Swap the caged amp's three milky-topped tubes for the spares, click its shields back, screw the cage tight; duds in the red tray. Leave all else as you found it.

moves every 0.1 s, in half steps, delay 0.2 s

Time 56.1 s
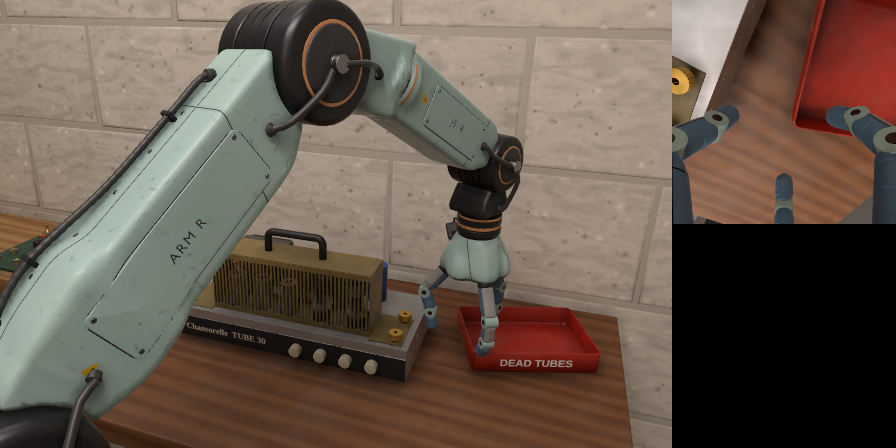C522 R546615435500600500594500466106t500438647i552530647m448530647e490514379

R484500536
R495504541500502500500t500487499
R503504535t500482498
R529504510t500480497
R553500477t500493499
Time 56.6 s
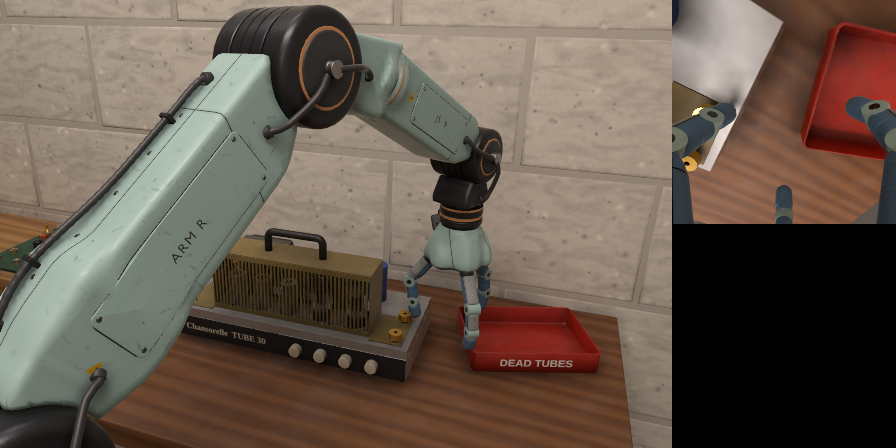C522 R543614442500600500594500466114t500439648i558534647m442533647e489516382

R533500451t500502501
R493500445t500505501
R463498472
R458500505t500502500
R479500524
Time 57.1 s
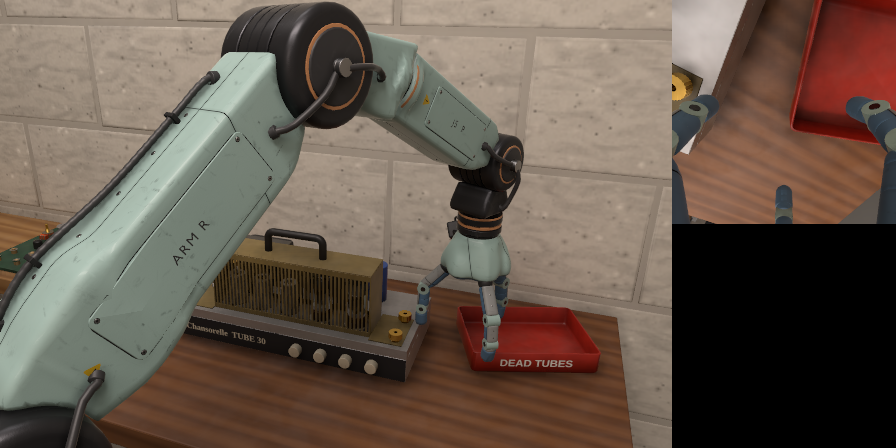C522 R547615434500600500594500465120t500431647i558534647m442533647e491515380

R499502528
R501502535t500492499
R498502536t500490499
R519502517t500487498
R542502495t500486498
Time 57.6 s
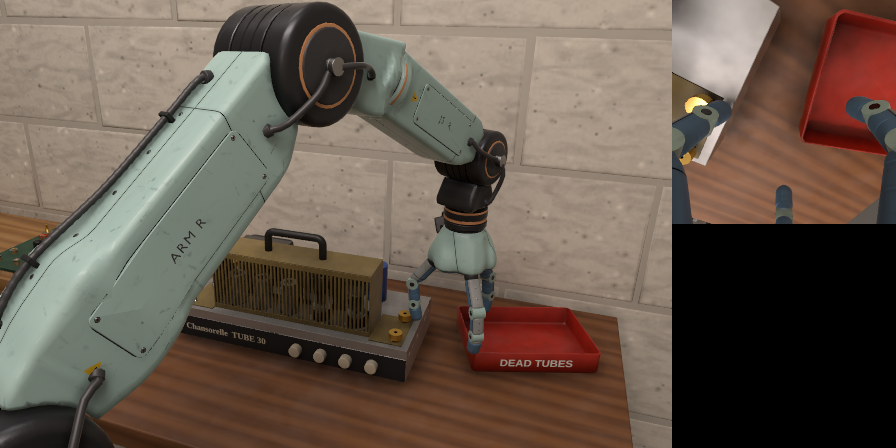C522 R544614441500600500594500466114t500440648i558534647m442533647e490516382

R529500464t500496499
R494502449t500502501
R466498472t500504501
R458498505t500504501
R477500523t500502500
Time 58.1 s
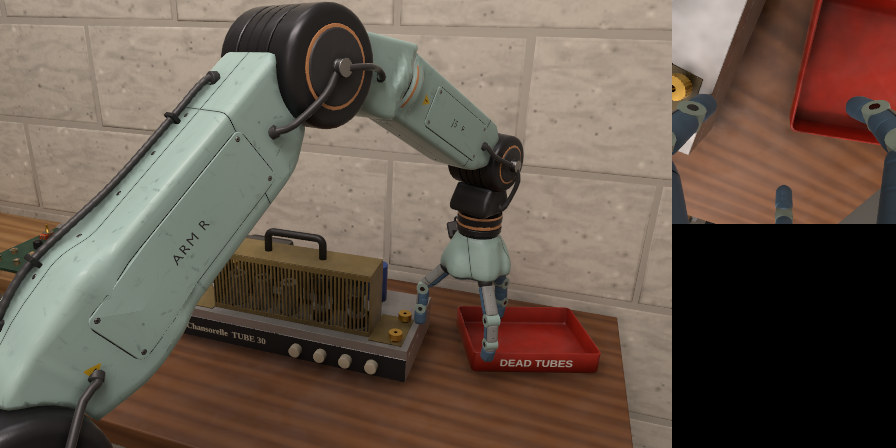C522 R547615434500600500594500465121t500429646i558534647m442533647e491515380

R497504527
R501504535t500492499
R499504537t500489499
R520502520t500486498
R542502495t500486498
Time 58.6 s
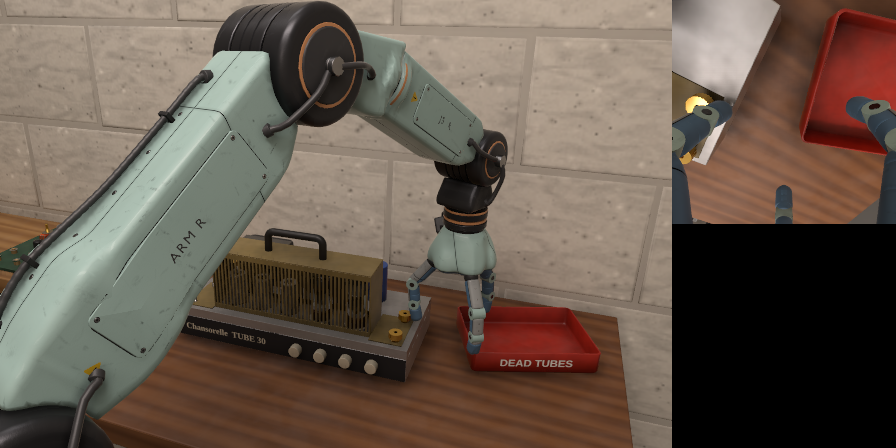C522 R544614441500600500594500466114t500440648i558534647m442533647e490516382

R529500464t500497499
R494500449t500503501
R466498472t500504501
R458498505
R477502523
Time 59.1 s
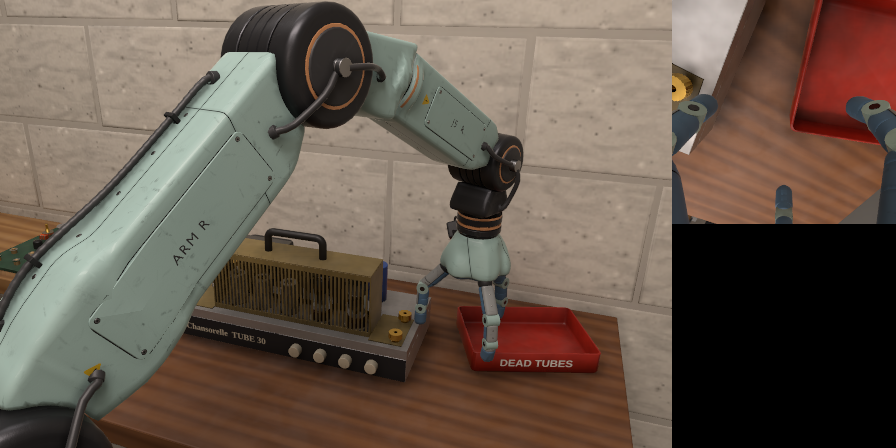C522 R547614434500600500594500465120t500430646i558534647m442533647e491515380

R499504528
R502504537t500492499
R499504537t500489498
R518502519t500487498
R541502493t500486498
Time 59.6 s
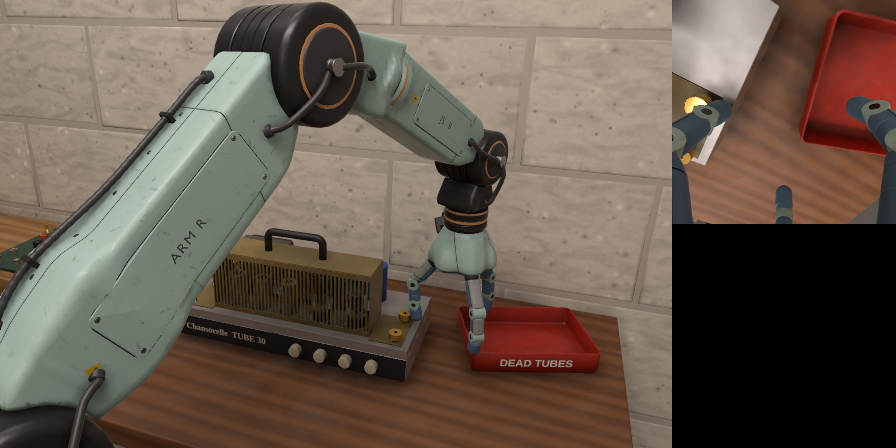C522 R544614441500600500594500466114t500439648i558534647m442533647e490517382

R529500464t500497499
R496500451t500503500
R466498472
R458498505t500503501
R477500523
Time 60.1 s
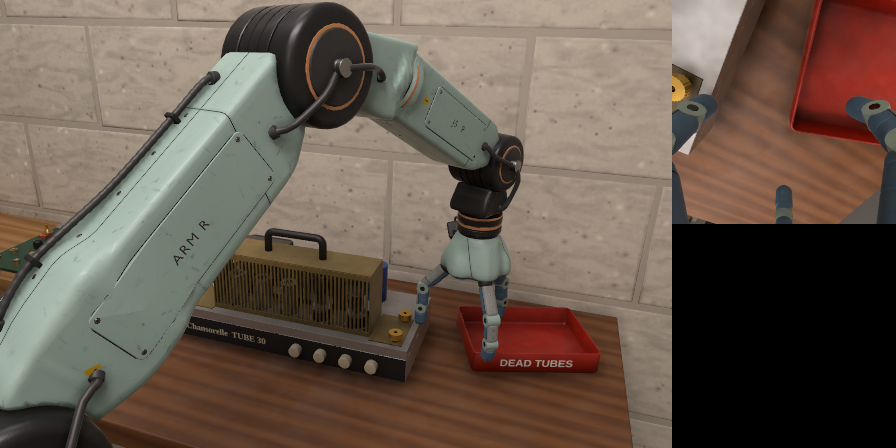C522 R548615435500600500594500465121t500430646i558534647m442533647e491516380

R499502528
R499504537t500492499
R499504537t500490499
R521504519t500486498
R542502495t500486498
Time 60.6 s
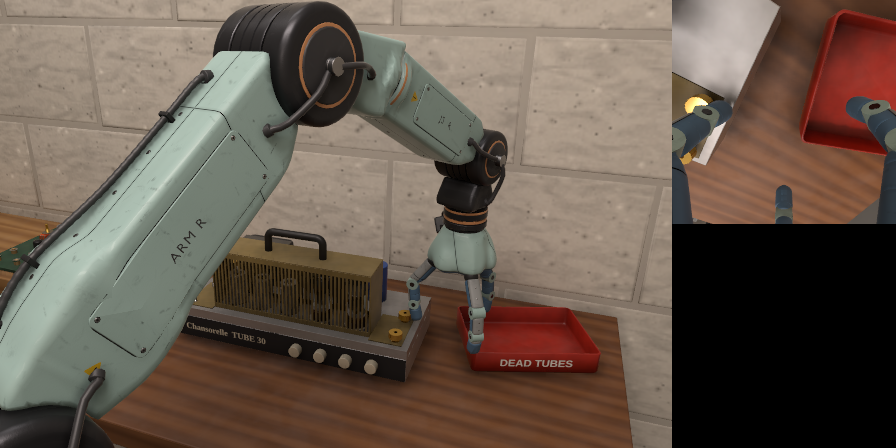C522 R544614440500600500594500466113t500441648i558534647m442533647e489515381

R528500463t500498499
R494500449t500503501
R466498472t500504501
R458498505
R477500523
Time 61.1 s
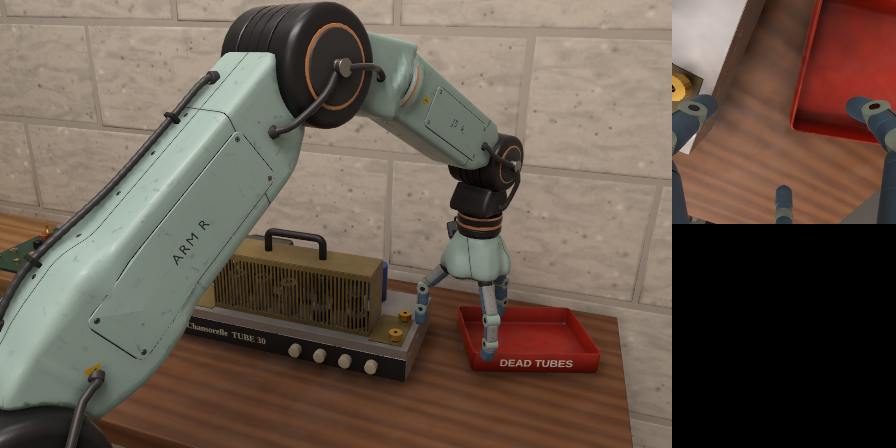C522 R547615434500600500594500465120t500430647i558534647m442533647e491515380

R499504528
R499504537t500492499
R499504537t500490498
R521502519t500486498
R542502495t500486497
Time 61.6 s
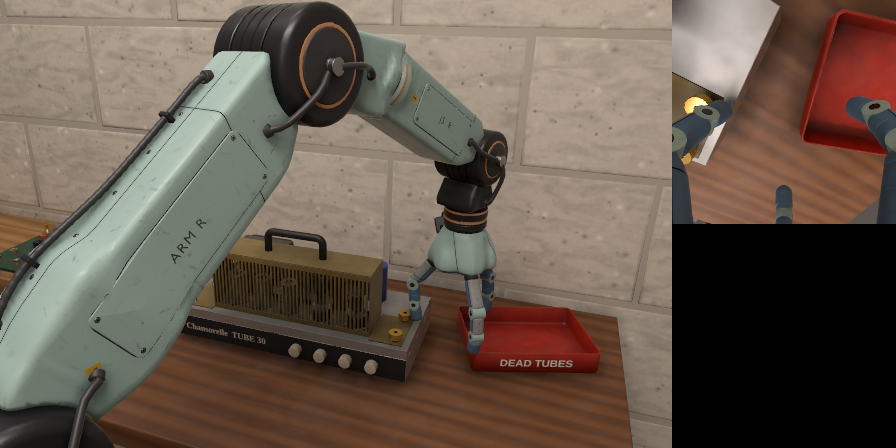C522 R544614440500600500594500466113t500442648i558534647m442533647e489515381

R531500471t500497499
R503500457t500503501
R489498461
R490500475t500503501
R495502488
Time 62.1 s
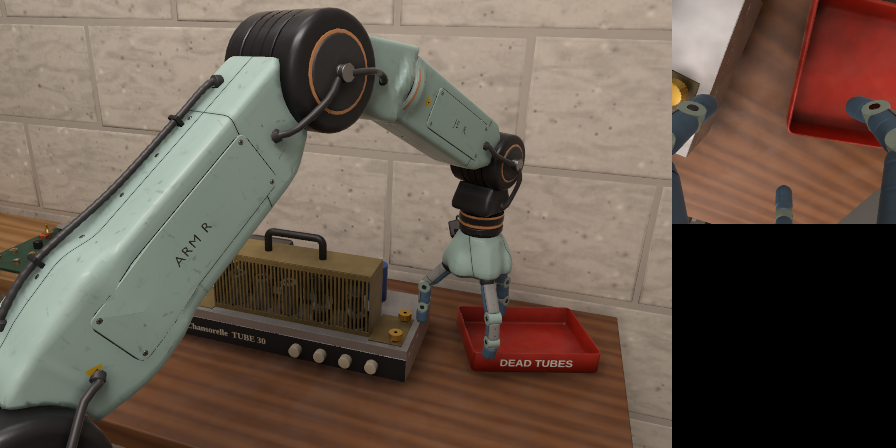C522 R549614435500600500594500465120t500430646i558534647m442533647e492517380

hold
hold
hold
R480500514
R462500525
R475500528
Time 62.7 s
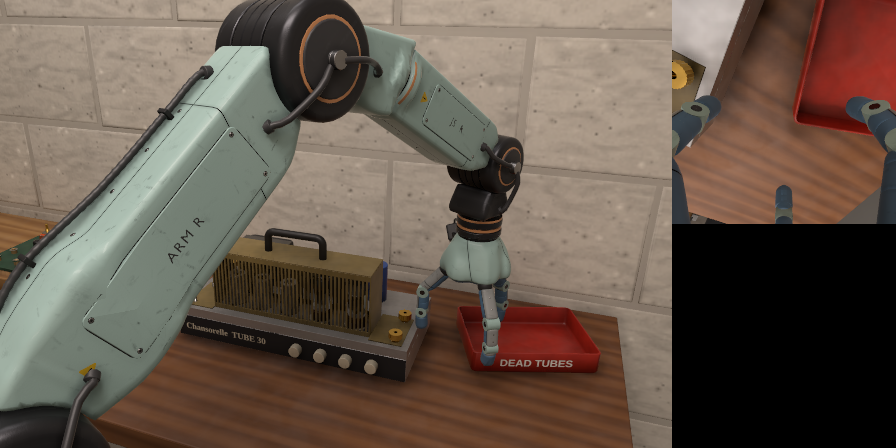C522 R548615433500600500594500465119t500432647i558534647m442533647e491514378

R496500529
R501502535t500491499
R499502534t500488498
R519502517t500486498
R541502493t500486498
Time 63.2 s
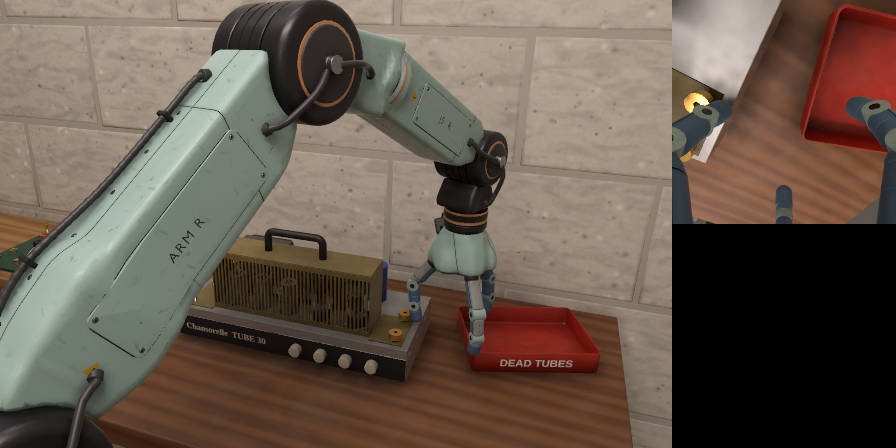C522 R544614440500600500594500466113t500441648i558534647m442533647e490517382

R529500464t500497499
R496500448t500503501
R467498471t500505501
R456498504
R476500524
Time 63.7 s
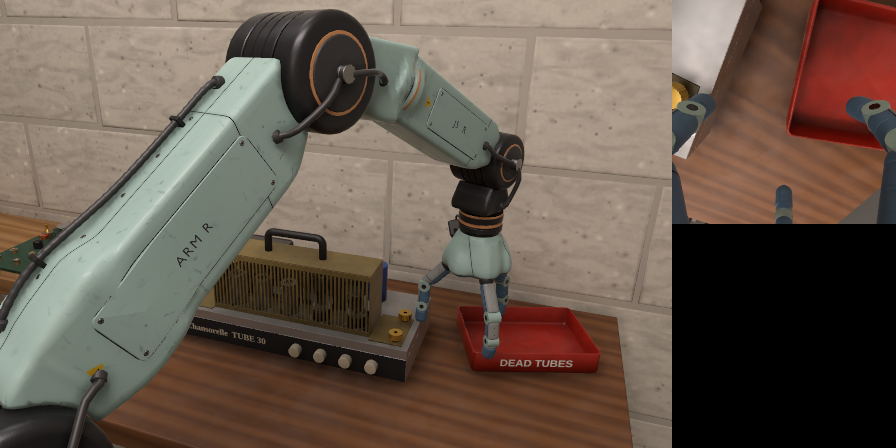C522 R549615436500600500594500465121t500428646i558534647m442533647e491516380

R499502528
R502504537t500491499
R499504537t500489498
R518502519t500486498
R541502493t500487498
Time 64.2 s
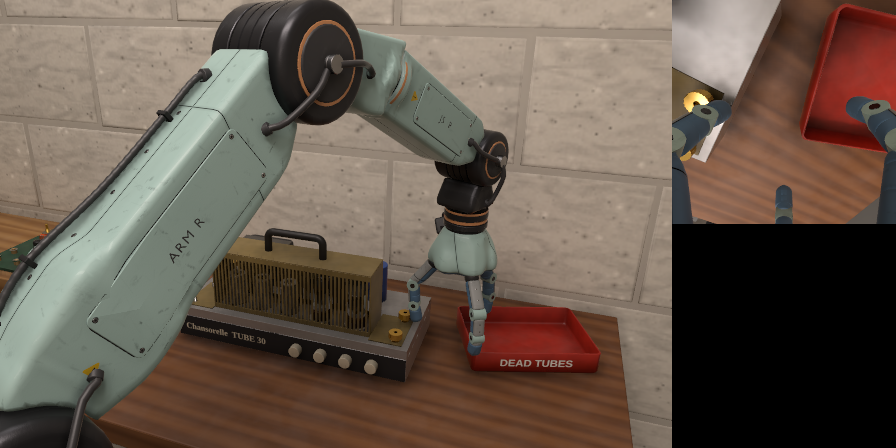C522 R544614439500600500594500466113t500441648i558534647m442533647e489515381

R530500463t500497500
R496502448t500503501
R466498472t500505501
R458498505
R476500524
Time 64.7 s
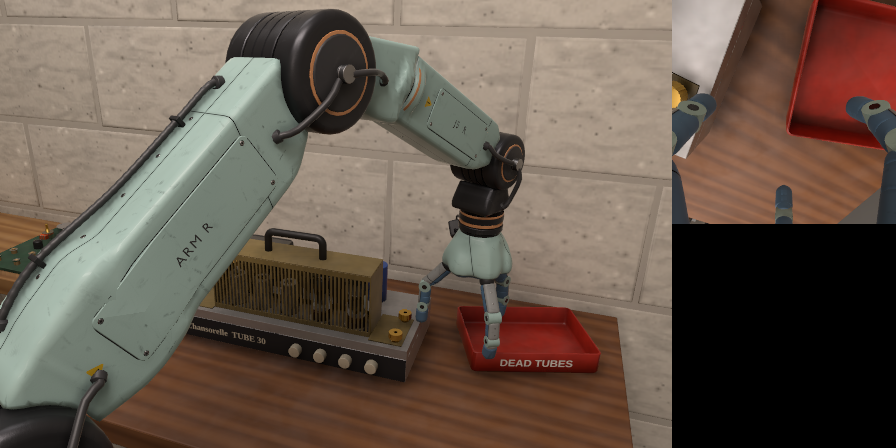C522 R549615435500600500594500465121t500429646i558534647m442533647e491515380

R499502528
R501504535t500491499
R498504536t500489498
R520502520t500486498
R542502495t500486497
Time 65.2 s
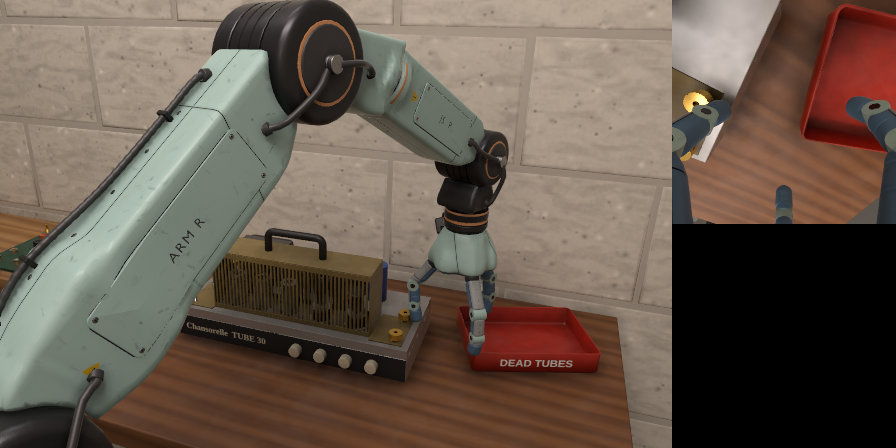C522 R544614439500600500594500466113t500441648i558534647m442533647e489515381

R529500464t500496499
R494502449t500503501
R466498472t500505501
R458498505
R477500523
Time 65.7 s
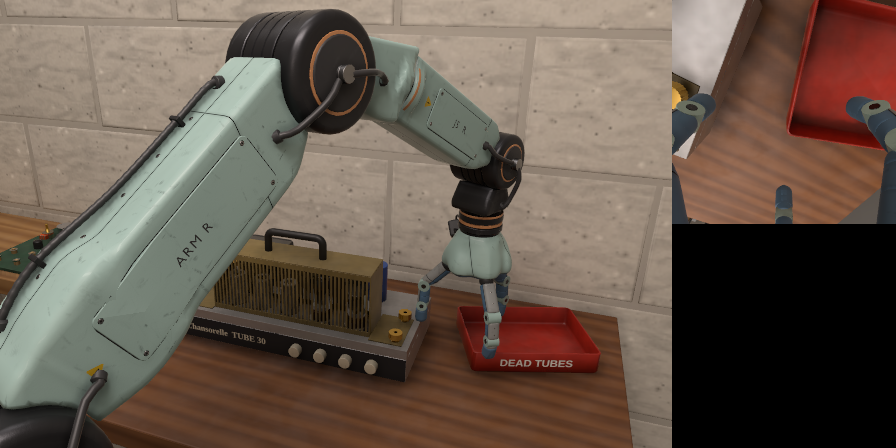C522 R547615435500600500594500465121t500429646i558534647m442533647e490514379

R497504527
R501504535t500491499
R499504537t500489499
R520502520t500486499
R542502495t500486498
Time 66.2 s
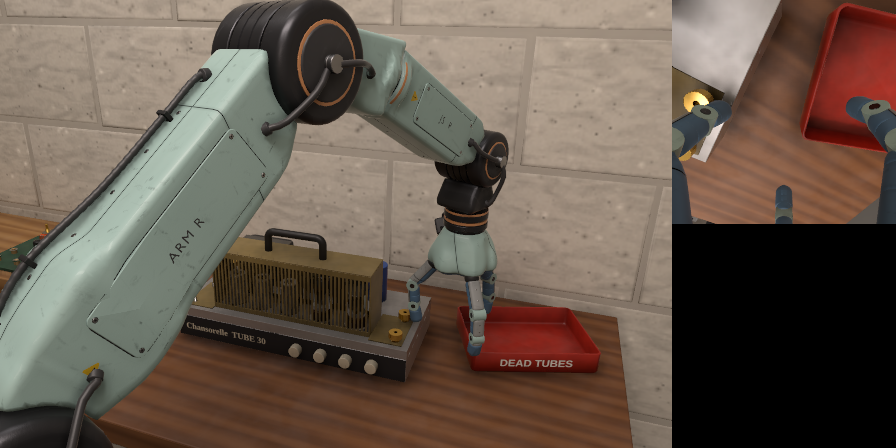C522 R544614440500600500594500466113t500441647i558534647m442533647e490517382

R529500464t500497499
R496500451t500503500
R467498474t500505501
R461500505
R479502521
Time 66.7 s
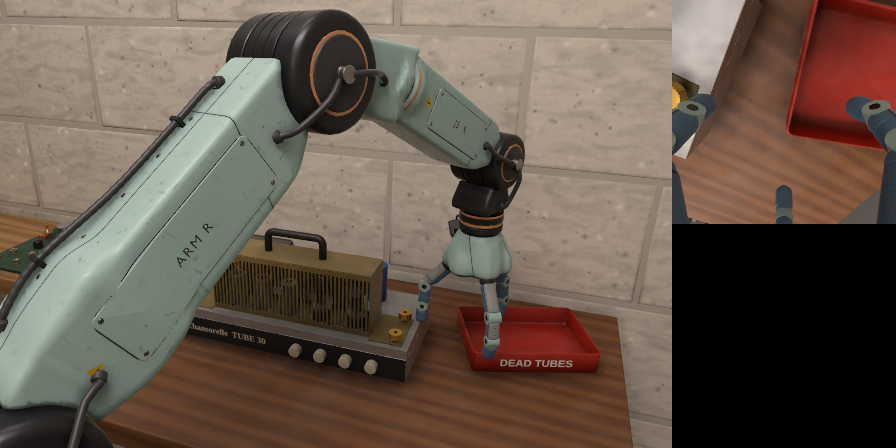C522 R548614435500600500594500465121t500430646i558534647m442533647e490514379

R499502526
R500502533t500492499
R498502536t500490498
R518502519t500488498
R539502495t500488498
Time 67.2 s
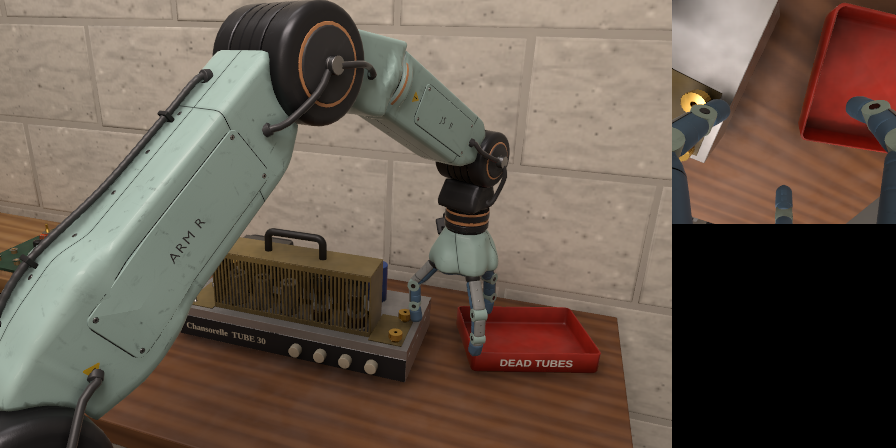C522 R545614440500600500594500466114t500440648i558534647m442533647e490517382

R528500466t500498500
R496500451t500503501
R469498472
R459498504
R479500521t500501500
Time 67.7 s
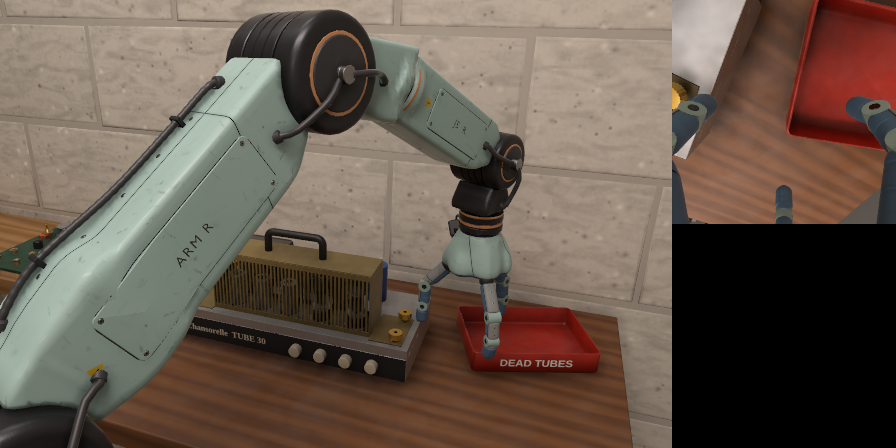C522 R549615436500600500594500465121t500429646i558534647m442533647e491516380

R500502527
R501504535t500493499
R498504536t500491499
R518502519t500488498
R541502493t500490498
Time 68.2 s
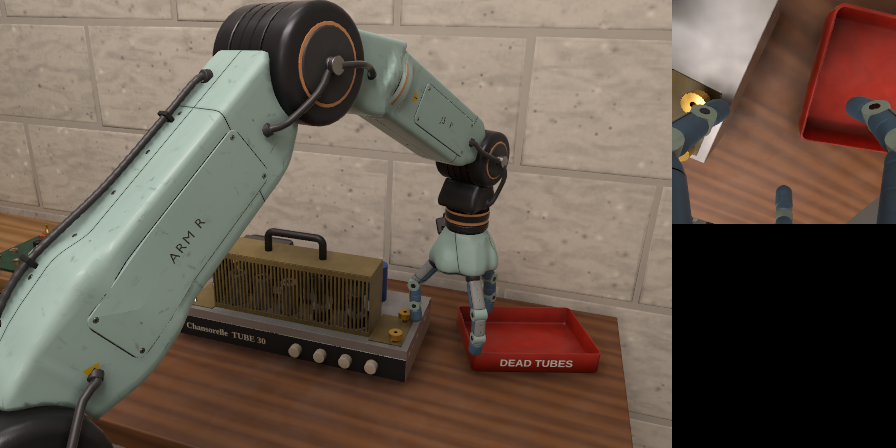C522 R545614440500600500594500466114t500440648i558534647m442533647e490517382

R526500464t500499499
R496500451t500503501
R469498472
R461498505
R479500524t500501500
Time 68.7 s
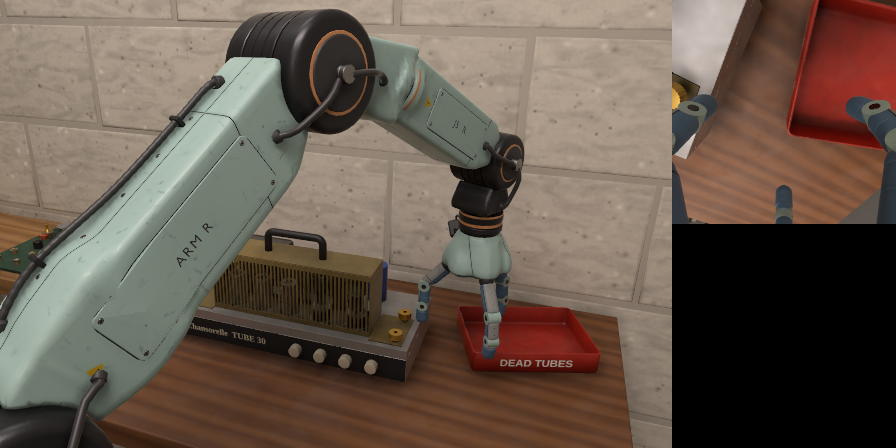C522 R549615436500600500594500465120t500430646i558534647m442533647e491516380

R499502526
R499502531t500493499
R498502533t500491498
R519502517t500489498
R542500495t500490498
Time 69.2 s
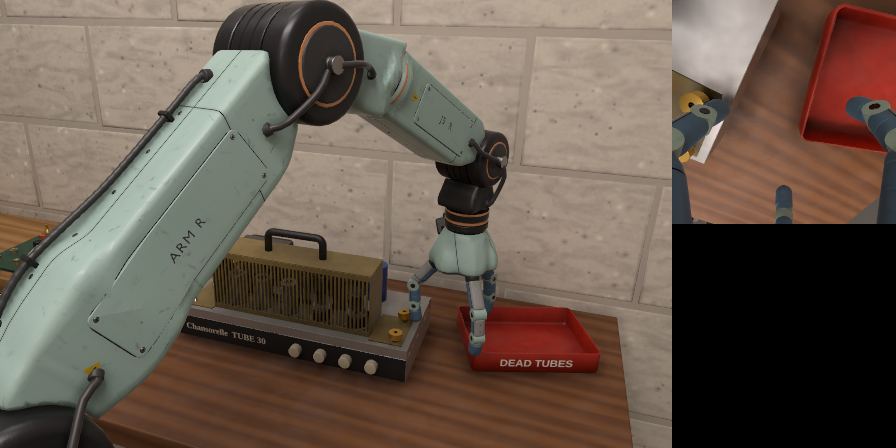C522 R545614440500600500594500465114t500439648i558534647m442533647e490517382

R529500470t500499500
R502502459t500503501
R488498462
R490498475
R495502488
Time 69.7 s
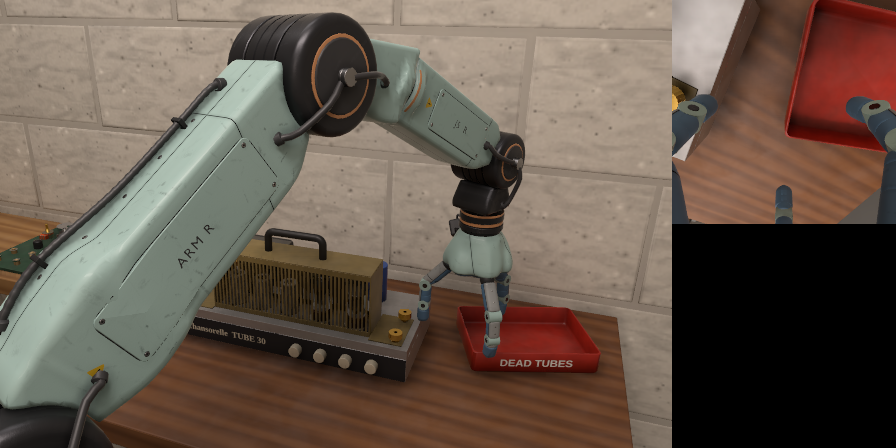C522 R549615435500600500594500465120t500431646i558534647m442533647e491515379

hold
R500500500
hold
R498500496
R493500478
R485500457
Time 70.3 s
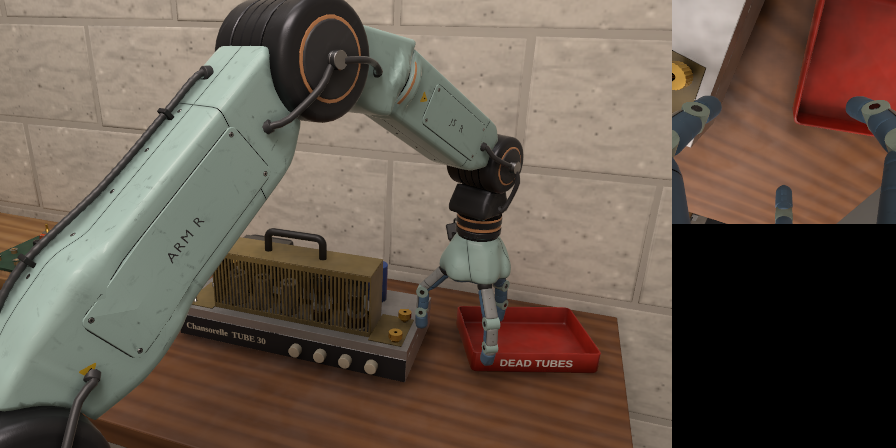C522 R548615433500600500594500465119t500432647i558534647m442533647e491514378

R480500445
R477500447
R466500478
R457500510
R466500529
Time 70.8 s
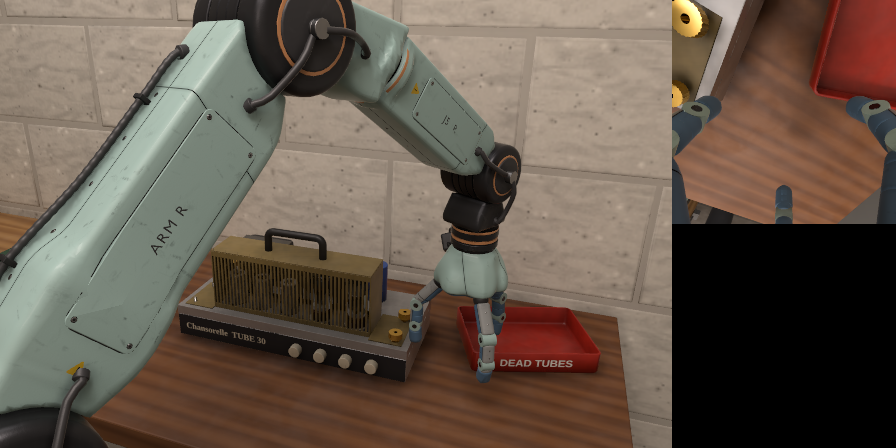C522 R544615423500600500594500465119t500432647i558534647m442533647e487507373

R485502538
R495504544t500487499
R504504538t500482498
R527504508t500480497
R551500476t500495499
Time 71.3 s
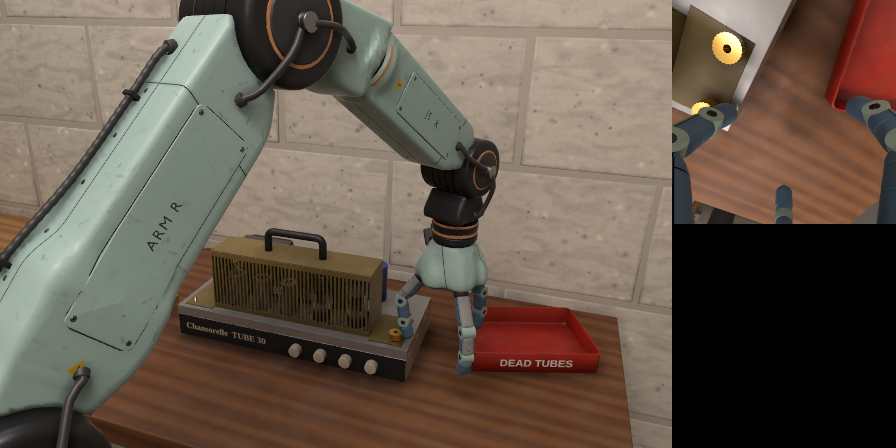C522 R539614428500600500594500466111t500444648i558534647m442533647e485507375

R533500451t500502500
R494500447t500505501
R464498474
R458498505
R477500523t500501500
